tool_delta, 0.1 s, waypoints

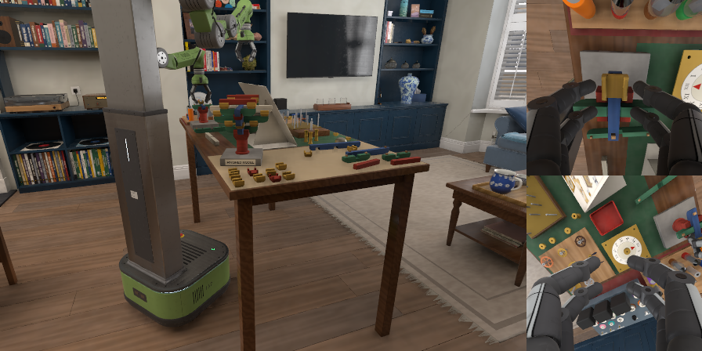R -95 -43 1862, 0 100 0, -99 0 15, 31, tips 18 -23 147, 18 23 146, -18 23 147, -18 -23 147. L -371 184 1902, 0 100 0, 95 0 32, 43, tips 18 29 147, 18 -29 147, -18 -29 147, -18 29 147. Base. Camera 1158, 0 33 94, 100 1 0

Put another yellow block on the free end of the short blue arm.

R500500500500500499501t500500500i500501500m500500500r500500500 L505506462500499500501t500500500i500500500m500500500r500500500 B501500500
